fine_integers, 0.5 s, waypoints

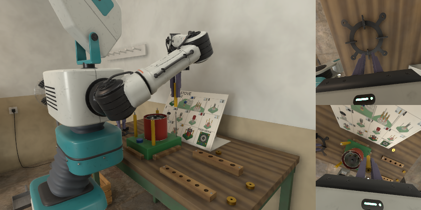R 470 -46 276, 0 0 -100, 25 -97 0, 16. L 348 313 54, 0 0 -100, 100 2 0, 24. Base. Camera -178 -694 398, 62 76 -18, 77 -64 -3
46980,-4594,27649,-31158,-4002,-37,1559,34769,31290,5398,22004,22403,-2,2365,0,0,0

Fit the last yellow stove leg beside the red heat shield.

46986,-4537,23591,-31147,-3999,-12,0,34757,31286,5398,22005,22404,-2,2365,-8,-3,-1
